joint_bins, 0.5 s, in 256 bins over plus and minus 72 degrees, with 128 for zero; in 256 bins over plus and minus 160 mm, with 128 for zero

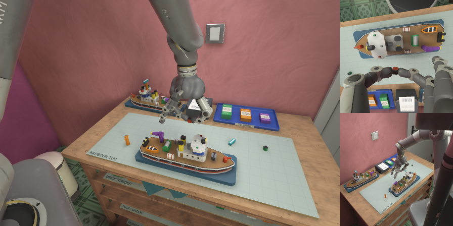R joints 19 29 34 107 -40 59 -95, 576 66 151, 2 -5 -100, -29 96 -5, 11, tips 0 -21 157, 30 100 175, 0 14 159, -30 95 176. Torso joints 702. Base. Camera 191 -269 505, 56 64 -53, 73 -68 -5

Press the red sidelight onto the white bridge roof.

139 129 128 133 126 120 107 0 128 128 128 128 128 128 128 128 128 128 128 128 128 128 128 128
